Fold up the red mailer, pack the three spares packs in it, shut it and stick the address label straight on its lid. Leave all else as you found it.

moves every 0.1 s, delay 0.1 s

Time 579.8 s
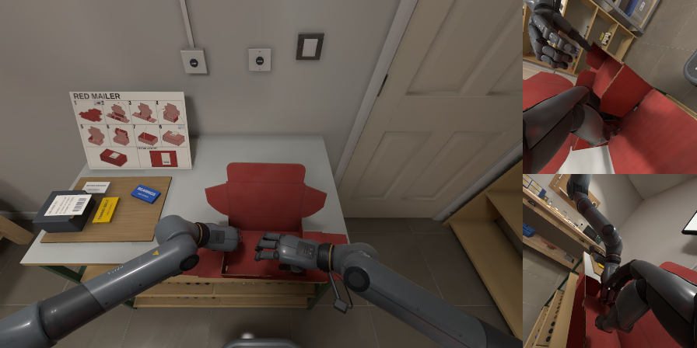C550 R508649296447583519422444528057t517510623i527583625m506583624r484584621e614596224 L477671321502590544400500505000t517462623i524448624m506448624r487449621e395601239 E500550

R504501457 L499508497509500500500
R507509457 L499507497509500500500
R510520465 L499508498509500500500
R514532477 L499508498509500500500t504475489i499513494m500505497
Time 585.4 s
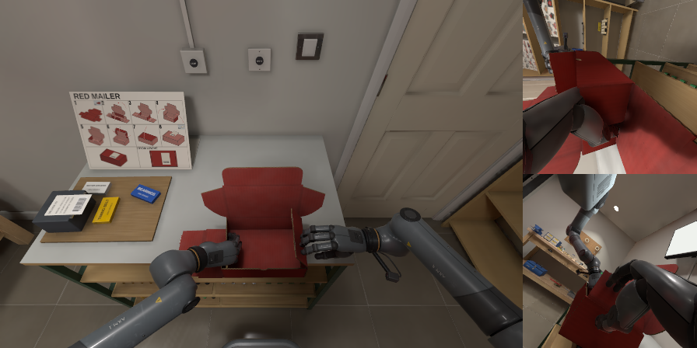C550 R534653306425566500434425501055t517510623i527583625m506582624r484583621e608603233 L477672320503569573400500504000t517463623i524449624m506449624r487451620e401606222 E500550

R480511500500500486500e507493507
R486511500500500484500i500499500
R491509500500500485500m500502500
R494508500500500485500
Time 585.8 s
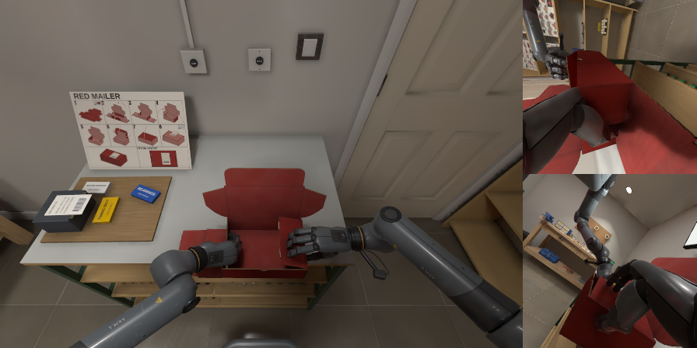C550 R529657305440580499420440501057t517509623i527583625m506583624r484583621e611600236 L477672320503569573400500504000t517463623i524449624m506449624r487451620e401607222 E500550

R495508500500500485500m500502501
R495508500500500485500t500504500i500498500m500500501r500495500
R496507501500500484500t500508500i500496500m500498500 Lt504472488i499509496m500502500
R497507501499500484500r500496500
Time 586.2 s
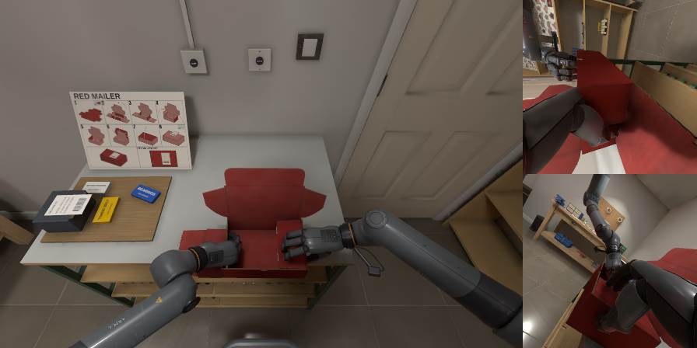C550 R528661305460592500408460500056t517511623i527582625m506584625r485579621e614595240 L477672320503569573400500504000t517463623i524449624m506449624r487451620e401607222 E500550

R497507501499500484500t500507500i500497500m500496500r500497500
R497507500500500485500
R498506500500500488500t501506500i500497500m500497500r500498500
R499506500500500491500t501507500i500497500r500498500
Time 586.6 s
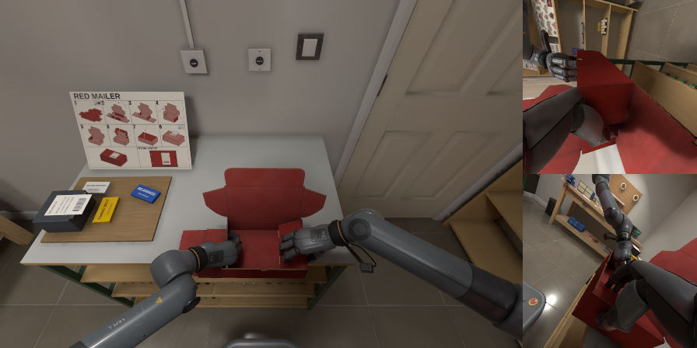C550 R528663305480598499402480500049t516514623i526579625m506580624r485577621e615593245 L477672320503569573400499504000t517463623i524449624m506449625r487450621e401607222 E500550

R500506501500500492500
R500506501500500491500t501507500i500497500m500497500r500498500
R500506501500500491500
R500506500500500493500t500506499i500497500m500497500r500497500
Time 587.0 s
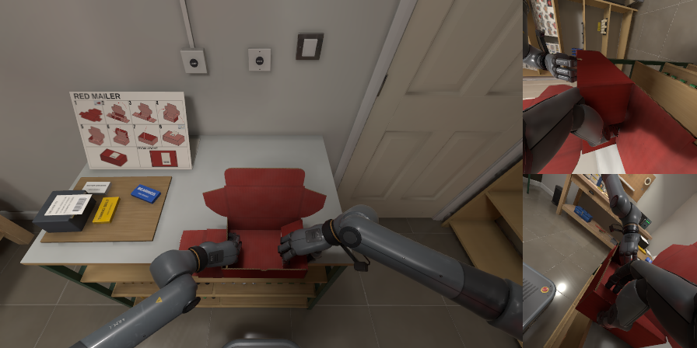C550 R528665306492600500400492500043t517517624i526576625m506578624r485575621e614593247 L477672320503569573400499504000t517463623i524449624m506449625r487450621e401607222 E500550

R501505500500500495500t500507499i500496500m500497500r500497500
R502504501499500497500t500508499i500495500m500497500r500497500
R502504501499500497500t500509499i500495499m500497500r500497500
R503504501t500510499i500494499m500497500r500497500
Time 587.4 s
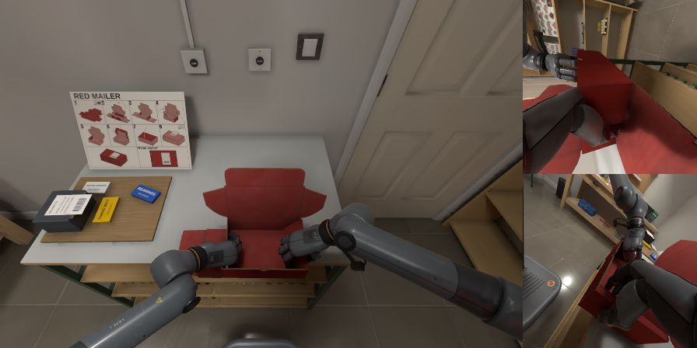C550 R529666305498600499400498500036t517521623i526573625m506574624r485571621e614594248 L477672320503569573400499504000t517463623i524449624m506449625r487450621e401607222 E500550

R502504501500500498500t500510499i500493499m500496500r500497500
R502503501500500498500t501511498i500493499m500496499r500497499
R501501500t501511498i500493499m500496499r500497499
R501501500t501512497i500493498m500496499
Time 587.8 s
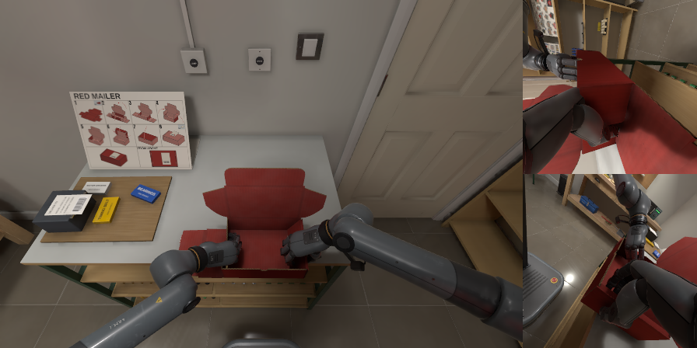C550 R530667305500600499400500500027t517526623i526569624m506570624r486568620e614594248 L477672320503569573400499504000t517463623i524449624m506449625r487450621e401607222 E500550

R501500501t501512497i500492498
R501500501t501513497m500497500
Rt501513497i500493499m500497500r500499500
R500499501t501513497i500493499m500497500
